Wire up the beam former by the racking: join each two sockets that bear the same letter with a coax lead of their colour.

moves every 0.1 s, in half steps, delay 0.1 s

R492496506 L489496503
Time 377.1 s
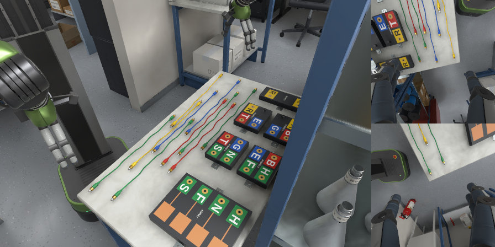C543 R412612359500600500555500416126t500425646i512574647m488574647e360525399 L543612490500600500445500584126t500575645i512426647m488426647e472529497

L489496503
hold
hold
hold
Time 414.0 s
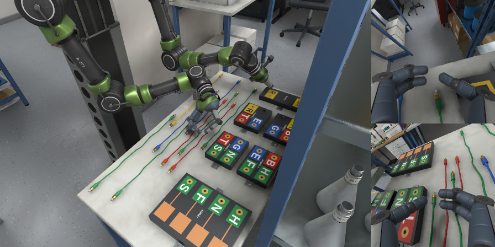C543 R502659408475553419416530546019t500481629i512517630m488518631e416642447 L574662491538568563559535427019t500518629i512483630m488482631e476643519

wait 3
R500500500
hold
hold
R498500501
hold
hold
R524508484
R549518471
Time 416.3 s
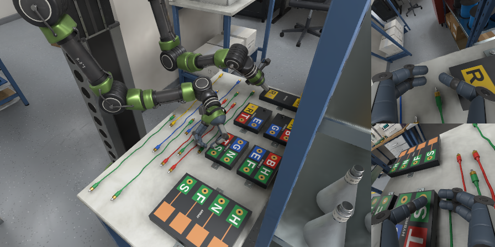C543 R507665396475553419416530546019t500481629i512517630m488518631e419641445 L570662486540568561556534425019t500518629i512483630m488482631e475643519

R498482501512490514500 L484500485500504500500
R496480501521486521500 L484500483
R492478500526484525500 L484500483500504500500
R490478499529484528500 L482500482
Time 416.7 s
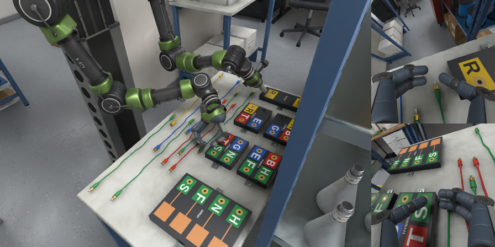C543 R506662396474557422412519543019t500481629i512517630m488518631e419641444 L568662483541568560555535424019t500518629i512483630m488482631e474643519

R487478500529482530500 L482500484500504500500
R484482499529482530500 L484500485
R481490500529480530500 L484500485500504500500
R479498500529482528500 L484500483
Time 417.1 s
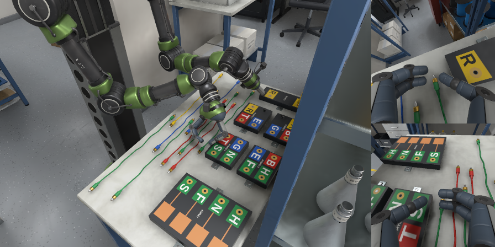C543 R504659396472565429406498535019t500481629i512517630m488518631e419641443 L565663481542568560553535423019t500518629i512483630m488482631e473643519

R483506501531482528500 L484500483
R485510500529482528500 L484500485500502500500
R492512500525484527500 L484500485500504500500
R494512500521486521500 L484502485
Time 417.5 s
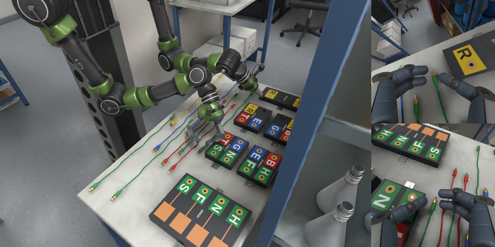C543 R502661396468571437405477523019t500481629i512517630m488518631e420641441 L563663478543568559552535422019t500518629i512483630m488482631e472643518

R496508501514492515500
L494500494
L496498499
hold
